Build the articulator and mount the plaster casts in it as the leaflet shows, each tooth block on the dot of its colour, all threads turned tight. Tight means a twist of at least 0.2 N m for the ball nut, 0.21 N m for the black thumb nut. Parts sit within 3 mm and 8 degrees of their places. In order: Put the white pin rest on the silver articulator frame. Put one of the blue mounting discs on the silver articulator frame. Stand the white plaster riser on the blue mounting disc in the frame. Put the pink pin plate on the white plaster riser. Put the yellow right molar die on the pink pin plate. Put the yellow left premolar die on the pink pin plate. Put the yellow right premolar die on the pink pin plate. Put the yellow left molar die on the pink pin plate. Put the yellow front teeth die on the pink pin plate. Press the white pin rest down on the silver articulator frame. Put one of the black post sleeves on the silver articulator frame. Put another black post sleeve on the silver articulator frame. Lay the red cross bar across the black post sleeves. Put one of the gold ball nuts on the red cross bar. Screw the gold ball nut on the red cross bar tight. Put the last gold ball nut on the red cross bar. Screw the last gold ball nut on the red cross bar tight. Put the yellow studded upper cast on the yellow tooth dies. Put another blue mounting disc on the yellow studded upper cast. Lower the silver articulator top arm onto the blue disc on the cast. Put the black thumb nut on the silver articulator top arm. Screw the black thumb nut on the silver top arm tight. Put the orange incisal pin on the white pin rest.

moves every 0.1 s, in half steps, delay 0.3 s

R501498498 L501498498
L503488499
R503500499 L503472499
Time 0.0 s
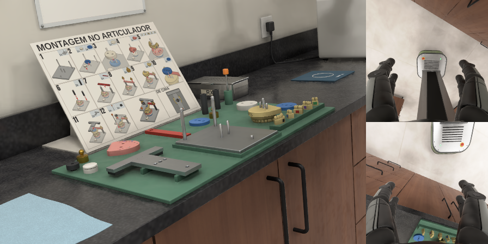C514 R628557529500600500471500404126t518426647i518574647m482574647r482426647e686521486 L594557441500600500529500596126t518574647i518426647m482426647r482574647e653512395

L503464499
L501466498e494490504
L501478498e496496504
Le496498503
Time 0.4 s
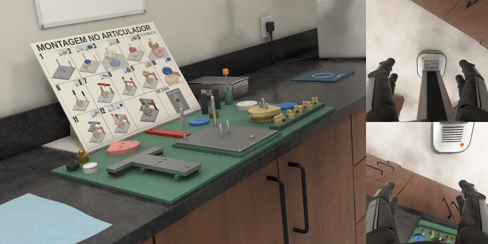C514 R628557529500600500471500404126t518426647i518574647m482574647r482426647e686521486 L594553441500600500529500596126t518574647i518426647m482426647r482574647e653510395

L503498499
hold
L503498499
hold
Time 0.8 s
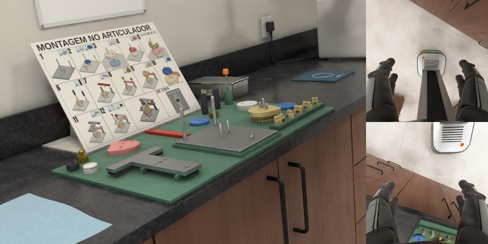C514 R628557529500600500471500404126t518426647i518574647m482574647r482426647e686521486 L594550441500600500529500596126t518574647i518426647m482426647r482574647e652509395

hold
B506501495
B514503487
B524505477
B533506469
B542508462
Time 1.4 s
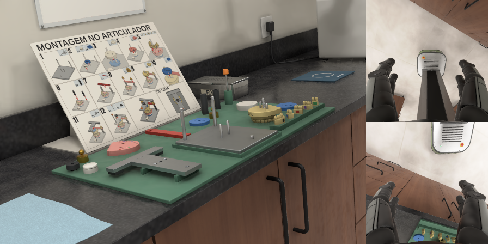C514 R628557530500600500470500405126t518426647i518574647m482574647r482426647e684521486 L593550442499600500530500595126t518574647i518426647m482426647r482574647e649509396

B549509457
B554509452
B557509448
B558510446
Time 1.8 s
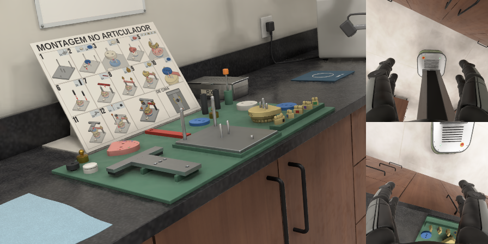C514 R622557537500600500461500408126t518426647i518574647m482574647r482426647e673521488 L579550453500600500539500592126t518574647i518426647m482426647r482574647e629509403

B558510446
B557509448
B554509451
B548509456
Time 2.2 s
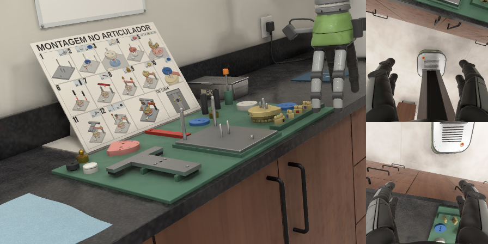C514 R615557548500600500449500414126t518426647i518574647m482574647r482426647e662521492 L561550471500600500551500586126t518574647i518426647m482426647r482574647e607509413

B542508461
B534506468
B525505477
B515503486
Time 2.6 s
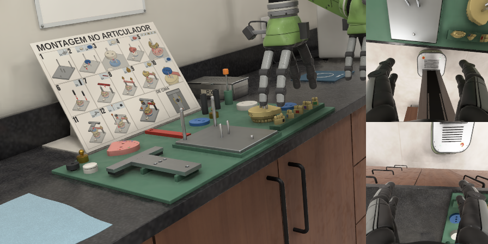C514 R609558563500600500436500423126t518426647i518574647m482574647r482426647e645521501 L544550495500600500564500577126t518574647i518426647m482426647r482574647e578509432

hold
hold
hold
hold
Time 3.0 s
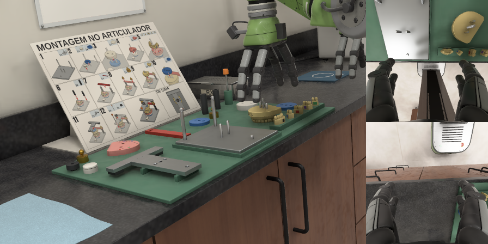C514 R608558569500600500432500427126t518426647i518574647m482574647r482426647e641521503 L539550505500600500568500573126t518574647i518426647m482426647r482574647e571509438

hold
hold
hold
hold
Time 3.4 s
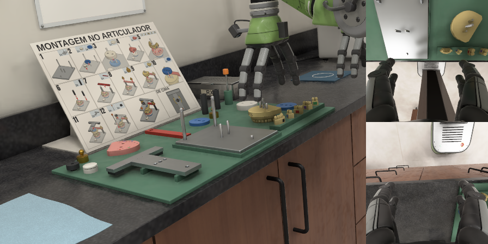C514 R609557568500600500432500427126t518426647i518574647m482574647r482426647e641521504 L540550504500600500568500573126t518574647i518426647m482426647r482574647e571509438

hold
hold
hold
hold
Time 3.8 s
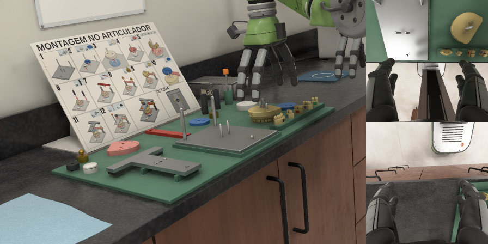C514 R608558569500600500432500427126t518426647i518574647m482574647r482426647e641521504 L539550505500600500568500573126t518574647i518426647m482426647r482574647e571509438

hold
hold
hold
hold
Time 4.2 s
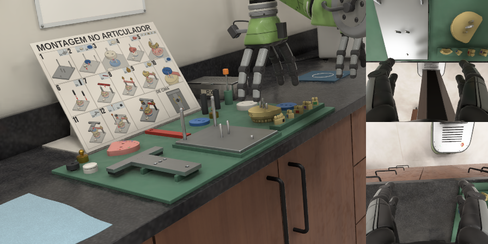C514 R608557568500600500432500427126t518426647i518574647m482574647r482426647e641521504 L539550505500600500568500573126t518574647i518426647m482426647r482574647e571509438

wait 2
R498498499 L499500497t500499500i500501500m500501500r500499500
R491498500500494500500t500506500i500494500m500494500r500506500 L491498496t500494500i500506500m500506500r500494500
R480496499500488500500t500512500i500489500m500489500r500511500 L479496492500498500500t500488500i500512500m500512500r500488500
R469492500500482500500t500511500i500489500m500489500r500511500e492486512 L463496488500496500500t500489500i500512500m500512500r500488500e491508509
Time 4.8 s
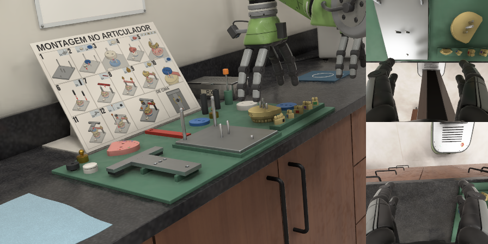C514 R608557568500600500432500427126t518426647i518574647m482574647r482426647e641521504 L539550505500600500568500573126t518574647i518426647m482426647r482574647e571509438

R456488503500478500500t500509499i500489499m500489499r500511499e489478517 L449496486500496500500t500491500i500511500m500511500r500489500e494512508
R445488504500472500500t500506500i500489500m500489500r500511500 L435494483500494500500t500494500i500511500m500511500r500489500
R435486505502466501500t500505500i500489500m500489500r500511500 L426492479500494500500t500495500i500511500m500511500r500489500
R428486504501462503500t500506500i500488500m500488500r500512500 L422492477499494502500t500495500i500511500m500511500r500489500
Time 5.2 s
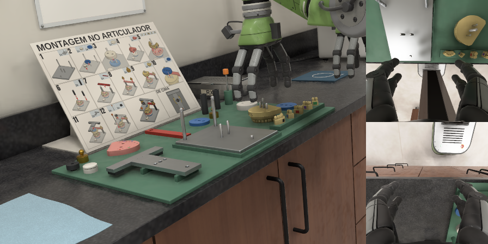C514 R603557569500600500439500420109t518438647i518562647m482562647r482438647e640518507 L533549503500600500567500574108t518562647i518438647m482438647r482562647e569510440

R427482504501460503500t500507500i500489498m500489498r500511498 L421492479501492503500t500493500i500511500m500511500r500489500
R428482504499460502500t500508500i500489494m500489494r500511494 L421492479501492503500t500492500i500511500m500511500r500489500
R428484504500462500500t500508500i500488488m500488488r500512488 L422492477499494502500t500491500i500512500m500512500r500488500
R428484504501462503500t500508498i500494493m500494493r500506493 L422492477499494502500t500491500i500512500m500512500r500488500
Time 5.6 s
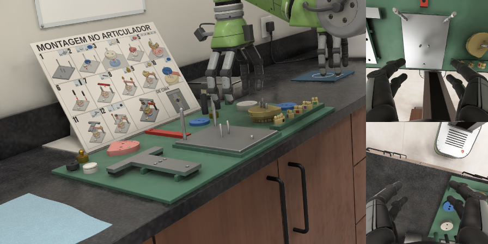C514 R589554570500600500461500408087t518445647i518549647m482549647r482451647e633515514 L518548499500600500564500577088t518555647i518451647m482451647r482549647e564508443

R428484504501462503500t500509494i500496493m500496493r500504493 L422494477500492500500t500491500i500512500m500512500r500488500
R428482504501462503500t500509491i500497495m500497495r500503495 L422494477502492501500t500492500i500505500m500505500r500495500
R428482504502460501500t500506493 L424496478501494503500t500490500i500506500m500506500r500495500
R428484504502460501500t500504494i500499498m500499498r500501498 L428504479501494503500t500488500r500497500
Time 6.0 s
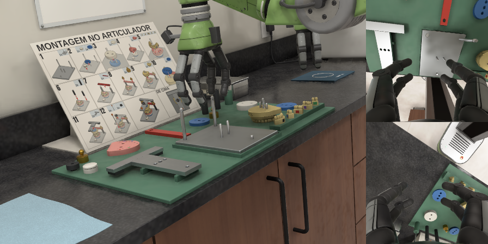C514 R575551571501600500486500401066t518454646i518536637m482536637r482464637e626512519 L503547496500600500560500580067t518546647i518463647m482463647r482537647e558506446

R428484504499462502500t500503495 L428514479499494502500t500496499i500508498m500508498r500492498
R430484505499462502500t500504498i500499500m500499500r500501500 L428524479499494502500t500487496i500522493m500522493r500477493
R433484504501464503500t500504501i500493498m500493498r500507498 L430528479501494503500t500498500i500501500m500501500r500498500
R439486505501468503500t500501499i500501500m500501500r500499500 L432532479501492503500t500490498i500509498m500509498r500491498
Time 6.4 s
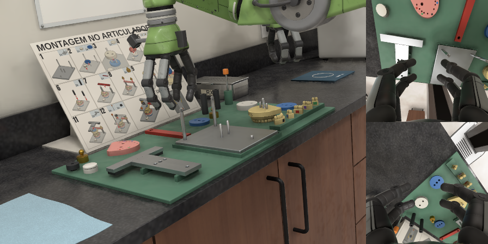C514 R558548573501600500518500402053t518464637i518533633m482533633r482467633e613507527 L484548491501600500555499583044t518532647i518471647m482471647r482529647e545504450

R447486503501470503500t500500497i500502500m500502500r500498500 L432534479501492503500t500503502i500488503m500488503r500512503
R461490503501476503500t500499497 L431534481501494503500t500502501
R470492503501482503500 L431532481501494503500
R479494503502488501500 L439530483501494503500
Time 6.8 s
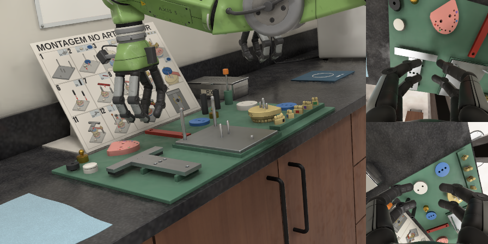C514 R545545574501600500540499408046t518468636i518530632m482530632r482470632e605503530 L470553487501600500552500586030t518526646i518480645m482480645r482519645e537505451

R484494501500490500500 L447528485501496503500
L457522487501496503500
L466516492501496503500
L477510493
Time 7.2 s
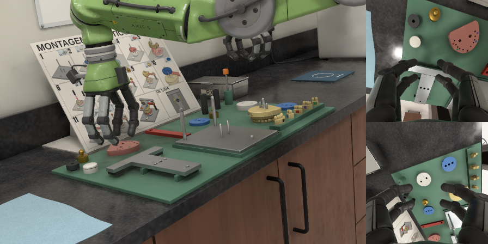C514 R537544575500600500553500415051t518467633i518533632m482533632r482467632e599500532 L456560483501600500548500588039t518528647i518472646m482472646r482527646e526505452

L487506496
L496502498
hold
hold
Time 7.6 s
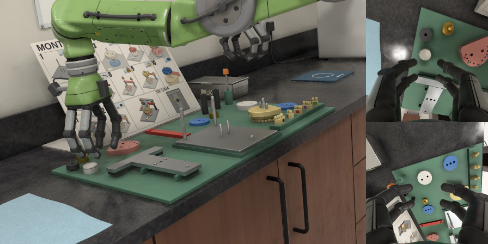C514 R536543575500600500555500416051t518467633i518533632m482533632r482467632e598499533 L447565481501600500545500589040t518528647i518472646m482472646r482528646e519503453

hold
hold
hold
hold
R504498500 L504496500
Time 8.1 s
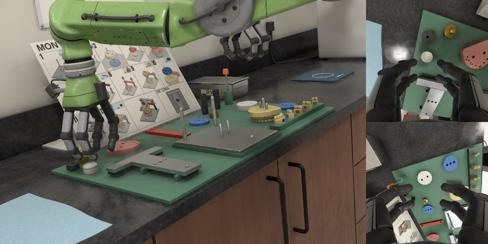C514 R536543575500600500555500416051t518467633i518533632m482533632r482467632e598499533 L446565481500600500546500589040t518528647i518472646m482472646r482528646e519503453

L506496501
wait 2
L503498499
L503500499
L501510498500498500500
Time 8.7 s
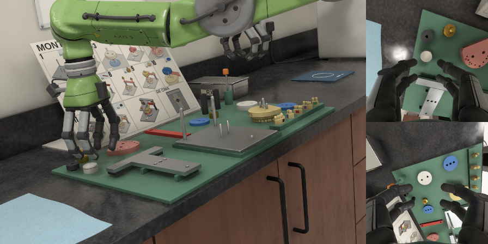C514 R536543575500600500555500416051t518467633i518533632m482533632r482467632e598499533 L447565481500600500546500589040t518528647i518472646m482472646r482528646e519503453

L499520497
L499528497
L501528498
L503524499
L504520500
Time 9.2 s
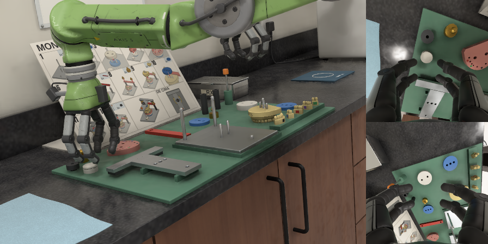C514 R536543575500600500555500416051t518467633i518533632m482533632r482467632e598499533 L446568481500600500545500589040t518528647i518472646m482472646r482528646e518504453

L504510500
hold
hold
Lt500497500i500502500m500502500r500498500
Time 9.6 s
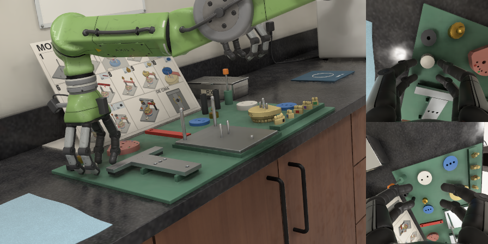C514 R536543575500600500555500416051t518467633i518533632m482533632r482467632e598499533 L446573481500600500545500589040t518528647i518472646m482472646r482528646e518505453

Lt500495500i500504500m500504500r500496500
Lt500495500r500496500
Lt500495500i500504500m500504500r500496500
Lt500495500i500504500m500504500r500496500
Lt500495500i500504500m500504500r500496500
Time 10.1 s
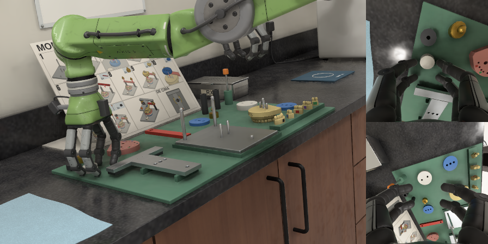C514 R536543575500600500555500416051t518467633i518533632m482533632r482467632e598499533 L446574481500600500545500589035t518524647i518474646m482474646r482526646e518506453

Lt500495500i500504500m500504500r500496500
Lt500501500i500499500m500504500r500496500
Lt500501500m500504501r500496501
L503500499m500504501r500496501
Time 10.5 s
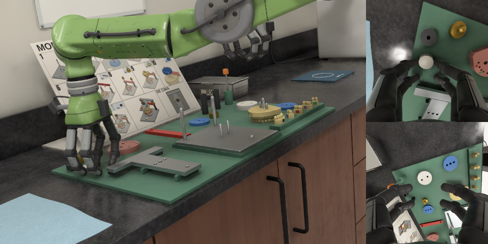C514 R536543575500600500555500416051t518467633i518533632m482533632r482467632e598499533 L446573481500600500545500589028t518520647i518476646m482478646r482522646e518506453

Lm500505500r500495500
Lm500506500r500494500
Lm500507499r500493499
Lr500494499
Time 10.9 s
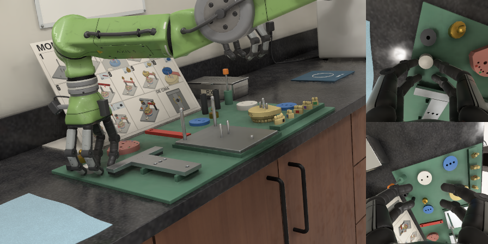C514 R536543575500600500555500416051t518467633i518533632m482533632r482467632e598499533 L446573481500600500545500589029t518520647i518475646m482482647r482518647e518505453

Lm500507499r500494500
Lm500506500r500495500
Lm500506500r500495500
Lm500505500r500496500
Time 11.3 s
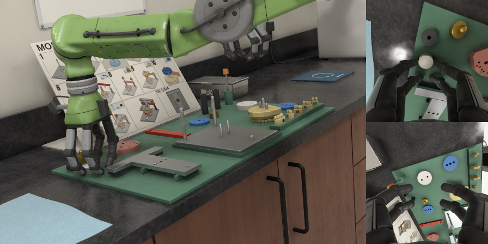C514 R536543575500600500555500416051t518467633i518533632m482533632r482467632e598499533 L446573480500600500545500589029t518520647i518475646m482486647r482510646e518505453

Lt500499500r500499500
Lt500495499i500506499m500507497r500495498
Lt500491497i500511497m500512494r500490495
Lt500489496i500515496m500515493r500487493
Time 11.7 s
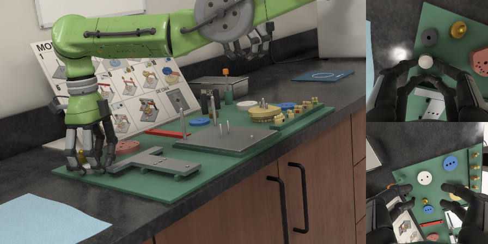C514 R536543575500600500555500416051t518467633i518533632m482533632r482467632e598499533 L446573480500600500545500589029t518520647i518474646m482491648r482506647e518505453

Lt500491497
hold
hold
L503482499t500493498i500512497m500511496r500490496
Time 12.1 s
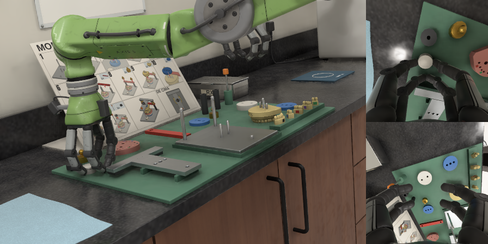C514 R536543575500600500555500416051t518467633i518533632m482533632r482467632e598499533 L446574481500600500545500589025t518516646i518476646m482493646r482504646e518506453

L504464500t500496498i500508498m500507497r500494497
L508450502t500497499i500506499m500506498r500495498
L517448502t500496498m500506497
R505498498 L538458504t500494498i500508498m500508497r500492497
L561468508t500493498i500510497m500509496r500491496
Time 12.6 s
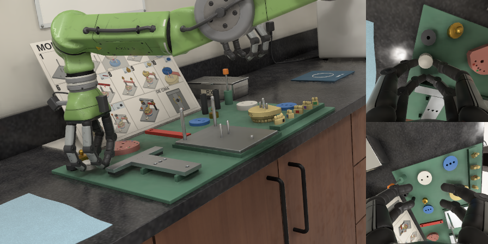C514 R536543575500600500555500416051t518467633i518533632m482533632r482467632e598499533 L446569481500600500545500589025t518517647i518476646m482493646r482505646e519504453

L584472511i500511497m500510495r500490495
L598472513t500492497i500512496m500512494r500489494
L609478514t500491497i500514496m500513494r500487494
L613482516
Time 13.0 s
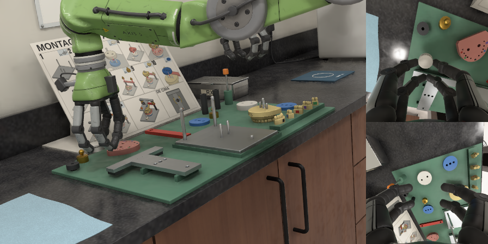C514 R536543575500600500555500416051t518467633i518533632m482533632r482467632e599499533 L453562482499600501545500589025t518517646i518476646m482493647r482505646e525505452

L614488514i500513496
L612492513497500496500
L611494515
L613496516
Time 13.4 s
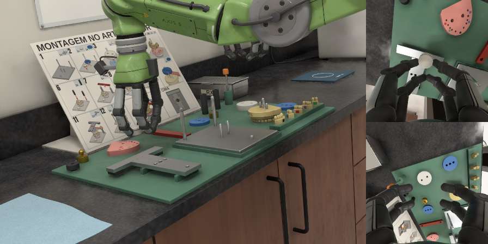C514 R536543575500600500555500416051t518467633i518533632m482533632r482467632e598499533 L477557485499600501545500589024t518517646i518477646m482493646r482504646e547510447

L612500513
L612506513
L607518513
L603530513
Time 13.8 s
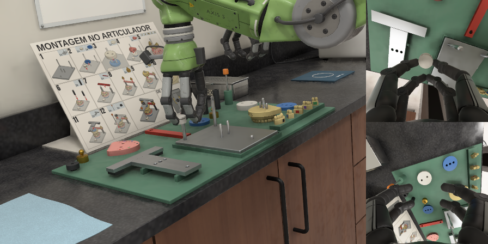C514 R536543575500600500555500416051t518467633i518533632m482533632r482467632e598499533 L501555488499600500545501589024t518517647i518477646m482493646r482504646e562512441

L589536511
L570534508
L547528505
L530520502t500494498i500509498m500509496r500492496
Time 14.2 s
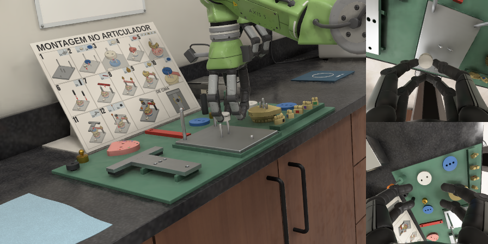C514 R536543575500600500555500416051t518467633i518533632m482533632r482467632e598499533 L520559490499600500545501589024t518517647i518477646m482493646r482504646e571515435

L515510501t500496499i500505499m500505498r500495498
L507502499501500498500
hold
hold
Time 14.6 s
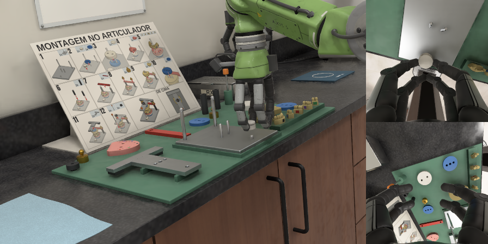C514 R536543575500600500555500416051t518467633i518533632m482533632r482467632e598499533 L531565492500600499545501589025t518517647i518477646m482493646r482505646e575519431

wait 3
L500500500
hold
L501500498
hold
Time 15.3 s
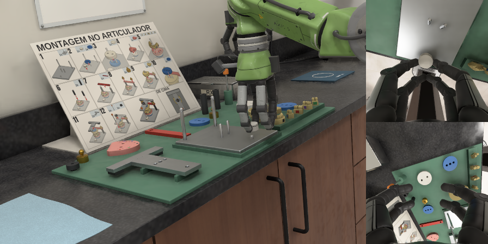C514 R536543575500600500555500416051t518467633i518533632m482533632r482467632e598499533 L531565492501600500545500589025t518518647i518476646m482493646r482505646e575519431

hold
L501506498
L501514498
L501518498
L503516499
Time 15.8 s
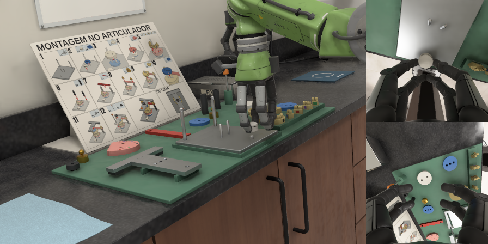C514 R536543575500600500555500416051t518467633i518533632m482533632r482467632e598499533 L531565492501600500545500589025t518518647i518476646m482493646r482505646e575519431

hold
hold
hold
hold
